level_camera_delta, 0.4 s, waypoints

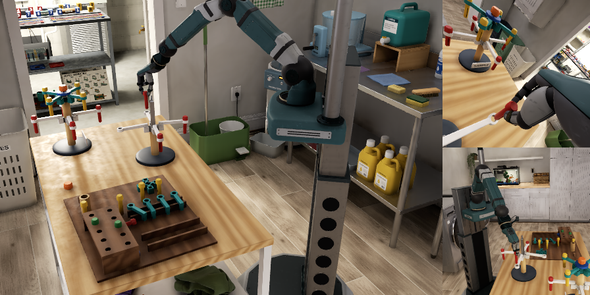R -326 729 1940, -4 100 -7, -82 1 57, 9, tips 15 30 124, 15 64 125, 6 45 63. Base. Camera 978, 0 46 89, 100 0 0

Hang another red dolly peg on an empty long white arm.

R500535499501499502491t500507499i501494499 B500500500
